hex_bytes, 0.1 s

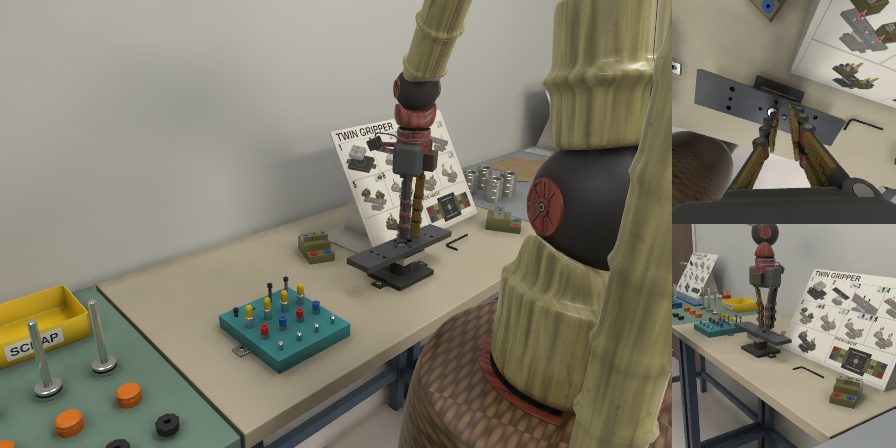R 150 402 965, 0 100 1, 42 0 91, 18. Camera 504, 0 38 93, 100 -1 0

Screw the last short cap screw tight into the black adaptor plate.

83D78D79A7F87F6772DDC
